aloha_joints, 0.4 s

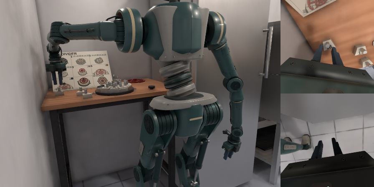R joints -9 29 -58 23 17 15 -139, 77 -428 442, 24 2 -97, 7 -100 0, 30. L joints 97 56 -115 52 -75 77 -41, 526 531 958, 0 0 -100, -57 -82 0, 30. Torso joints 440. Base. Camera -743 468 1131, 91 -35 -22, -36 -93 -4
[1.684, 0.982, -2.001, 0.909, -1.312, 1.349, -0.723, 0.27, -0.150, 0.507, -1.007, 0.393, 0.301, 0.264, -2.418, 0.28, 0.440, 0.000, 0.000, 0.000]

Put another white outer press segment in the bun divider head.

[1.677, 0.981, -2.001, 0.914, -1.314, 1.338, -0.719, 0.27, -0.151, 0.508, -1.007, 0.394, 0.301, 0.264, -2.418, 0.28, 0.440, 0.000, 0.000, 0.000]
